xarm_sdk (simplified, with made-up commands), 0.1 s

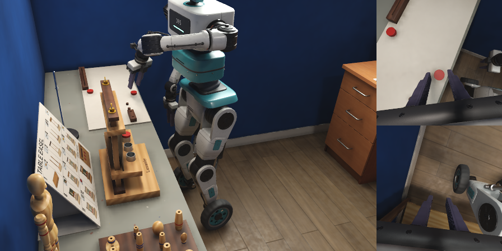R 20 -341 467, 0 0 -100, 0 100 0, 36. L 307 -196 867, 12 -35 -93, -94 -34 0, 45. Base. Camera 906 1456 1728, -42 -73 -54, -88 48 3
right.set_servo_cartesian([19.5, -341.2, 467.1, 179.9, 0.1, -179.9])
right.set_gripper_position(239)
left.set_servo_cartesian([306.7, -195.6, 866.6, 179.8, -21.9, -70.0])
left.set_gripper_position(300)
base.move(0.0, 0.0, 0.0)

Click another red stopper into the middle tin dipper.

right.set_servo_cartesian([19.6, -341.3, 467.1, 179.9, 0.1, -179.9])
left.set_servo_cartesian([307.6, -195.5, 864.6, 179.7, -22.0, -70.0])
